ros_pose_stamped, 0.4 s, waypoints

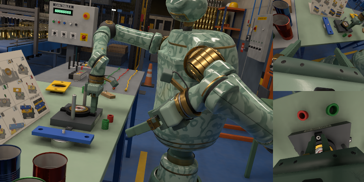R 411 -61 60, 0 0 -100, 25 97 0, 19. L 309 462 215, 59 -55 -59, -60 -79 14, 110. Base. Camera 466 1118 470, -19 -95 -25, -98 16 13
right_pose: {position: {x: 0.4114, y: -0.0610, z: 0.0599}, orientation: {x: 0.128, y: 0.992, z: 0.000, w: 0.001}}
right_gripper: {position: 0.0189}
left_pose: {position: {x: 0.3093, y: 0.4618, z: 0.2151}, orientation: {x: 0.855, y: -0.256, z: 0.404, w: 0.202}}
left_gripper: {position: 0.1100}
base: {forward: 0.0000, left: 0.0000, turn_left: 0.000}

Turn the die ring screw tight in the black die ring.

right_pose: {position: {x: 0.4118, y: -0.0610, z: 0.0594}, orientation: {x: 0.131, y: 0.991, z: -0.001, w: 0.001}}
right_gripper: {position: 0.0121}
left_pose: {position: {x: 0.3095, y: 0.4620, z: 0.2149}, orientation: {x: 0.855, y: -0.256, z: 0.404, w: 0.202}}
base: {forward: 0.0001, left: 0.0001, turn_left: 0.000}
